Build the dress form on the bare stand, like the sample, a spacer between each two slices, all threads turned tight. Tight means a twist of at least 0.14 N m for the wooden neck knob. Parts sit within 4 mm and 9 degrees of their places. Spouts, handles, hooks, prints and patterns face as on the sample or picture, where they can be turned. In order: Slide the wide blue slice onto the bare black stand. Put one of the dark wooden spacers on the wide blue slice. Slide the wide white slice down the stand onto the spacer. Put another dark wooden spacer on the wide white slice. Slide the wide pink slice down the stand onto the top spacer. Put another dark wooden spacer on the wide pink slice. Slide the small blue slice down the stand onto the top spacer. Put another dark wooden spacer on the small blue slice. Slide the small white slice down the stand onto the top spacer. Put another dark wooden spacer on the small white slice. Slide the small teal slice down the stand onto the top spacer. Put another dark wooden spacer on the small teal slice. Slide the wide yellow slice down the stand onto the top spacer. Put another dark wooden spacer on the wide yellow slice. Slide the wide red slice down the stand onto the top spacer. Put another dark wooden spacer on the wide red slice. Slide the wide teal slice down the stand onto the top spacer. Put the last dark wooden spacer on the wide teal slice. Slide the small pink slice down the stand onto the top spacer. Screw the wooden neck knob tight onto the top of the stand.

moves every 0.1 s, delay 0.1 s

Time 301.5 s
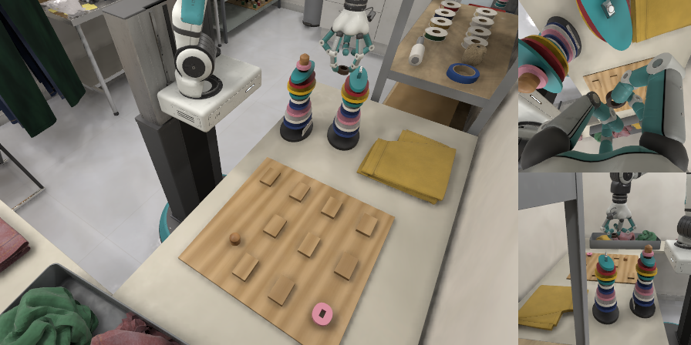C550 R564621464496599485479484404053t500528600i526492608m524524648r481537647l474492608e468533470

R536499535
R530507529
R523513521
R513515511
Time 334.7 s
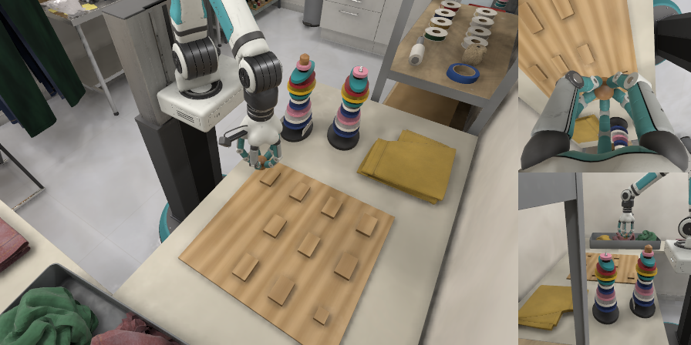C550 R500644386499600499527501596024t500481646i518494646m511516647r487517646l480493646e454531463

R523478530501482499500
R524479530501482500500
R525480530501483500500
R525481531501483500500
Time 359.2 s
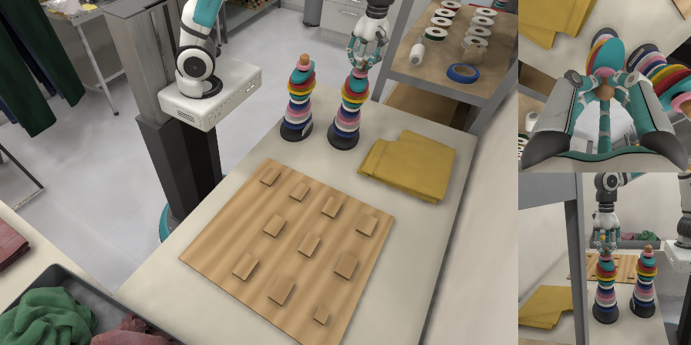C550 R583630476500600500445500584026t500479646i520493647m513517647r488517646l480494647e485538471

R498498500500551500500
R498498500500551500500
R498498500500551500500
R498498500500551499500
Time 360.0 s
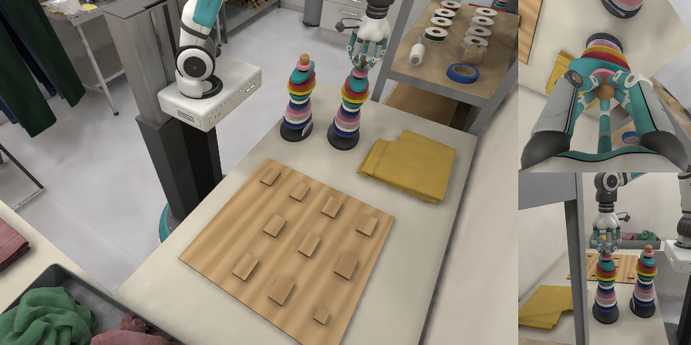C550 R583630476500600500584500555026t500479646i520493647m513517647r488517646l480494647e485538471

R498498500500551500500
R498498500500551500500
R498499499500551500500
R498499499500551500500
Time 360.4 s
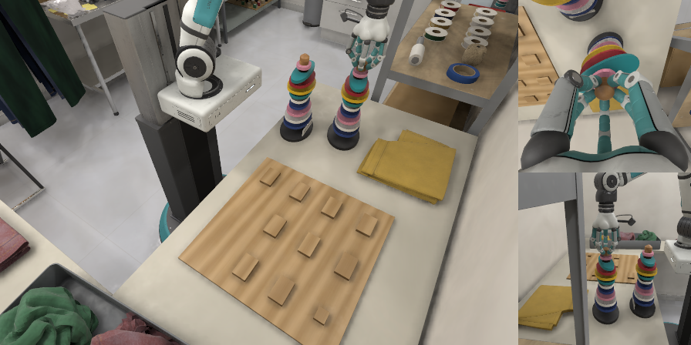C550 R583630476500600500598500480026t500479646i520494646m512517647r488517647l480494647e485538471

R498498500500551500500
R498499500500551500500
R498499500500551500500
R498498500500551500500
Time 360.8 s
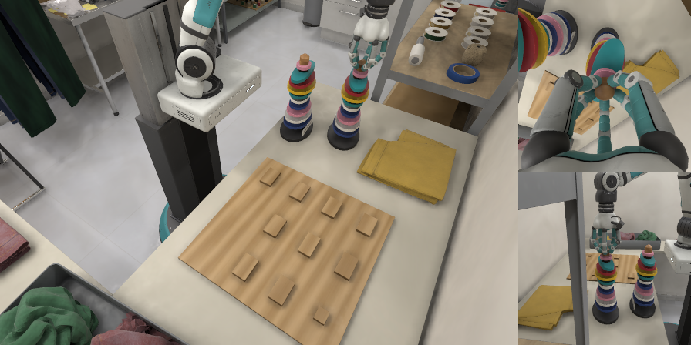C550 R583630476500600500555500417026t500479646i520494647m512517647r488517647l480493647e485538471

R498499500500551500500
R498499500500551500500
R498499500500551500500
R498499500500552500500
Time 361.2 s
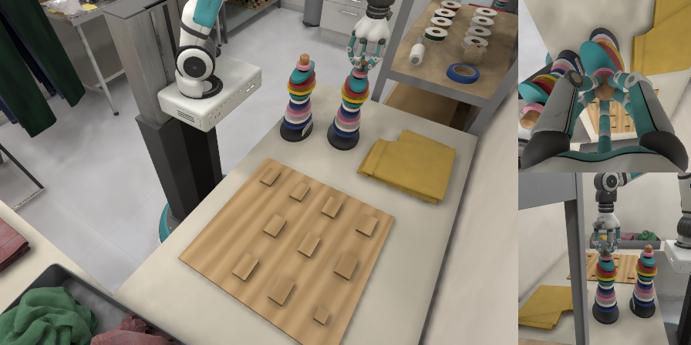C550 R583630476500600500480500402026t500479646i520494647m512517647r488517647l480493647e485538471

R498499500500552499500
R498499500500551499500
R498499500500546500500
R498499500500537500500
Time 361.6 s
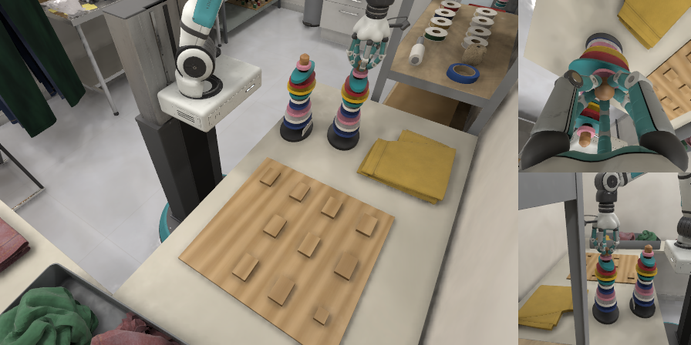C550 R583630476500600500417500444026t500479646i520493647m512517647r488517646l480493647e484538471

R498498500500524500500m489486491r508487492l516505492
R498498500500511500500
hold
hold
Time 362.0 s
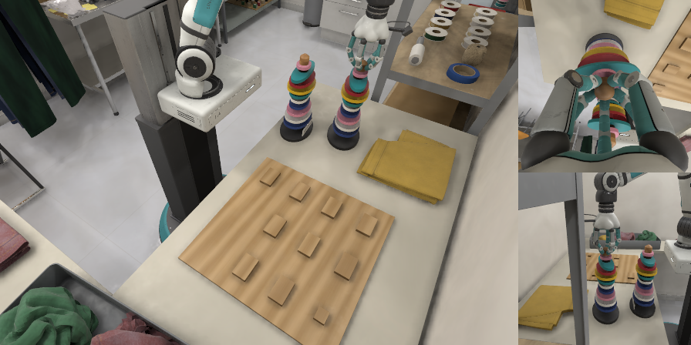C550 R583630476500600500404500471025t500479646i520493647m512517647r488517646l480493647e485538471

Rt500508496i489505494m492490493r506491494l512504494
Rt500503499i496502498m497496498r502497498l504501498
Rt500499500i501500500m500501500r500501500l499500500
hold
Rt500499500m500501500r499500500l499500500
Ri500500499m500501500r499501500
Rt500497499i502499499m502502499r498502499l497499499
Rt500496499i504499499m502503499r498503499
Rr498502500l497499500
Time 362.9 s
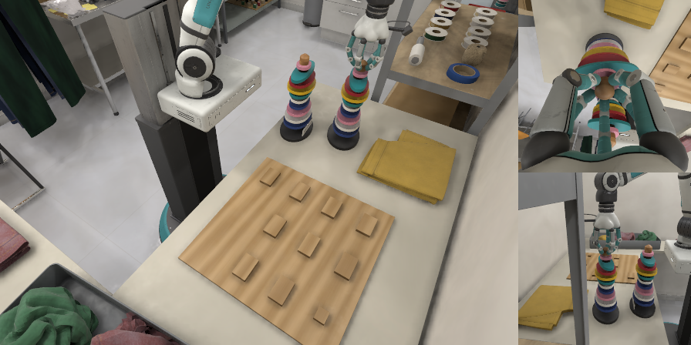C550 R582630476500600500404500471032t500475647i523492646m514519647r486519646l477493647e485538471

Rt500499500m502503500
R499499499500498500500m501501500
R499499499500488500500r500501500
R499499500500475500500i500500501
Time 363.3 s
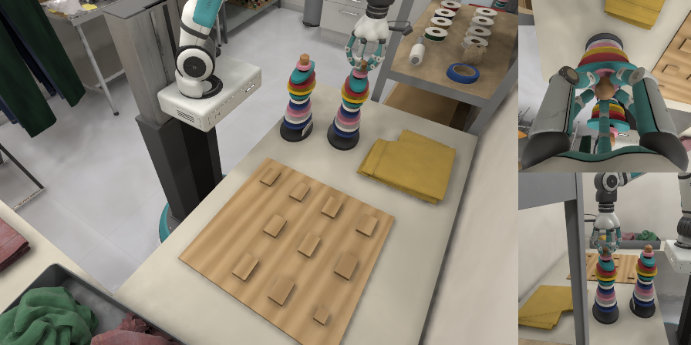C550 R583630476500600500405500467037t500473646i526492646m516522647r484521646l475492647e485538471

R498499500500462500500
R498499500500453500500
R499499500501450500500i499500500
R499499500501449500500
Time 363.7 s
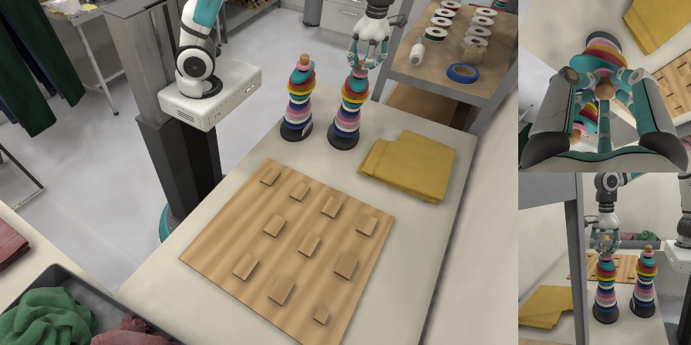C550 R583630476500600500441499419037t500474646i526492647m516522647r485521646l475492647e485538471

R498499499500449500500
R498499499500449500500
R498499500500449500500
R499499500500449500500
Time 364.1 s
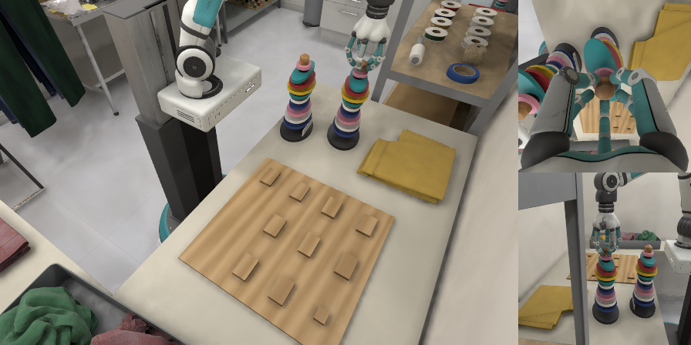C550 R583630476500600500515500401037t500474646i525492647m516522647r485521646l475492647e485538471

R499499500500449500500
R498499499501449500500
R498499499501449500500
R498498500500449500500
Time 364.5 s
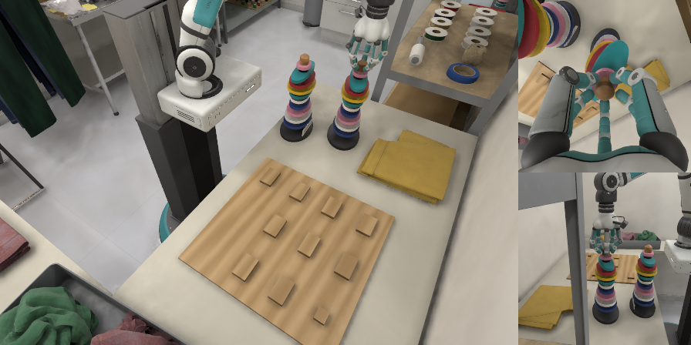C550 R583630476500600500581500441037t500474646i525492647m516522647r485521646l475492647e485538471

R499499500500449500500
R499499500500449500500
R498499499500449500500
R498499500500449500500
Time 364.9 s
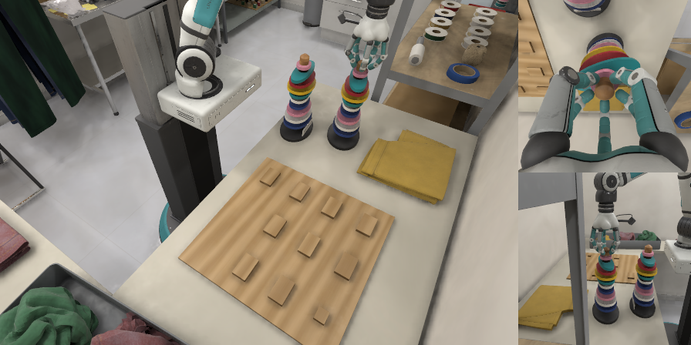C550 R583630476500600500599500515037t500474646i525492647m516522647r485521646l475492647e485538471

R498499500500449500500
R499499500500449500500
R499499500500449500500
R498499500500449500500
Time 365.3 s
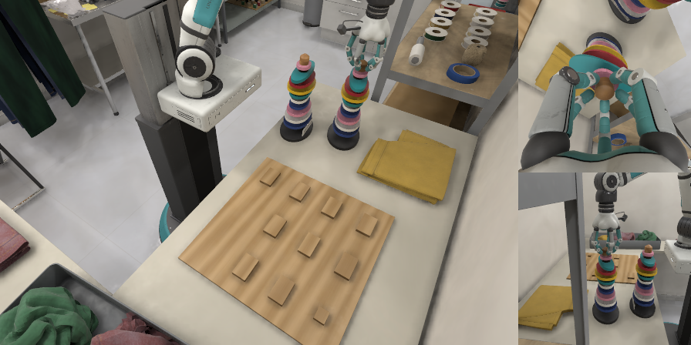C550 R583630476500600500559500580037t500474646i525492647m516522647r485521646l475492647e485538471

R498498499500449500500
R498498499500449500500
R499499500500449500500
R499499500500449500500
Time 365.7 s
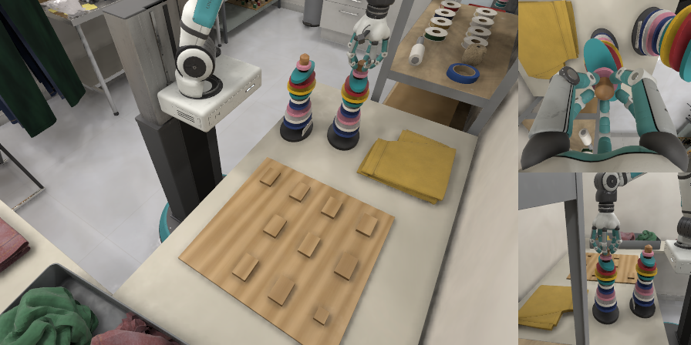C550 R583630476500600500485500599037t500474646i525492647m516522647r485521646l475492647e485538471

R498499500501449500500
R498499500501449500500
R498499499500449499500
R499499499500456499500
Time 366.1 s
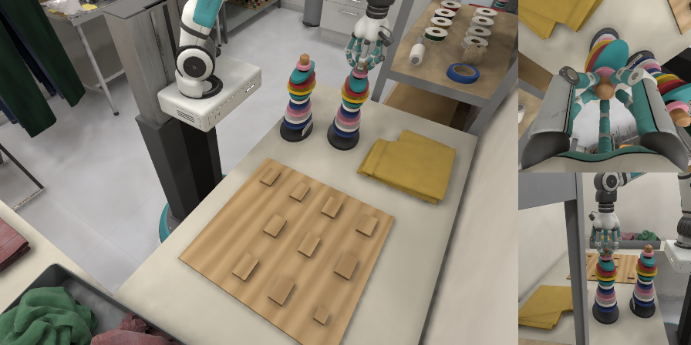C550 R583630476500600500420500560037t500474646i525492647m516522647r485521646l475492647e485538471

R498499500500465500500
R498499500500478500500
hold
R499499500500499500500
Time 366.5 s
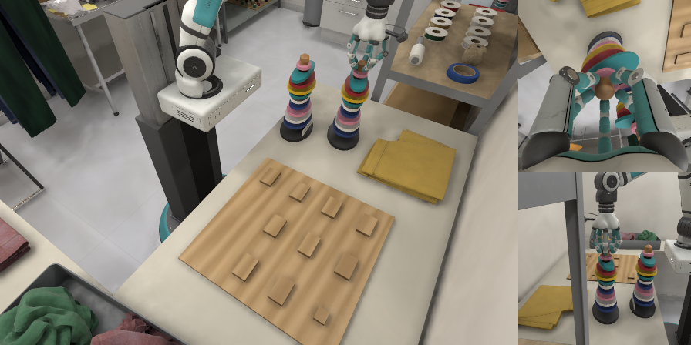C550 R583630476500600500402500519037t500474646i525492647m516522647r485521646l475492647e485538471

hold
Ri499501500m499499500l501500500
Rt500503501i495502500m497496500r502497501l505502500
R498498499t500504501i495502500
Rt500505500i494502500m497496500r503496500l506502500
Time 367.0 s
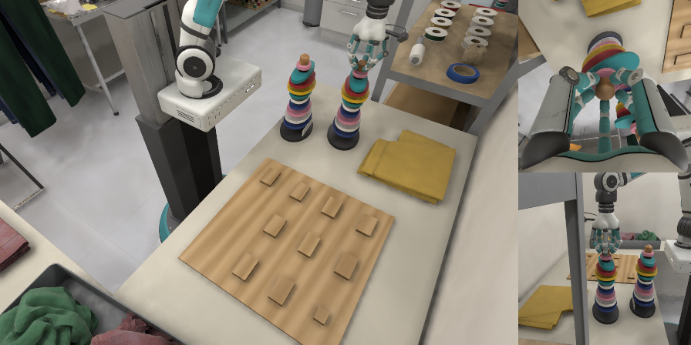C550 R583630476500600500402500519036t500474646i524492647m515521647r485521646l476492647e485538471

Rt500506500i494502500m497496500r504495500l506502500
Rt500506499i499500499m497495499r504495499l501500499
Rt500502498i495501497m498497498r502497498l505501497
R498500500t500506496i489503494m494492495r505492495l511503494
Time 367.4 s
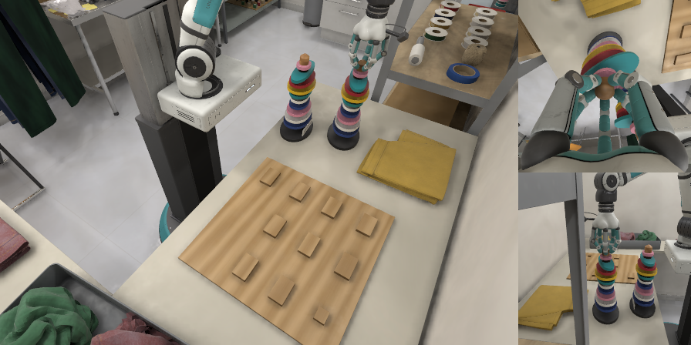C550 R583629476500600500402500519028t500478648i521493648m513518648r487518648l479493648e485538471

Rt500510494i484505492m491488492r508488492l517505491
Rt500512494i483506491m490487491r509487491l517506491
hold
R498499500500509500500t500511495r509488492
R498499500500521500500m491488492
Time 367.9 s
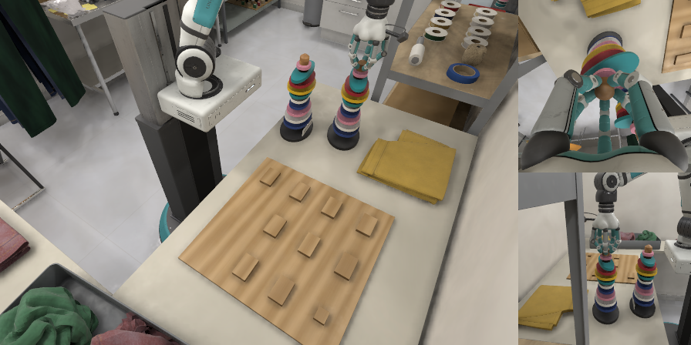C550 R583630476500600500402500519025t500479646i520493647m512517646r488517646l480494647e485538471

R498499500500534500500
R498499500500545500500
R498499500500550500500
R498499500500551500500
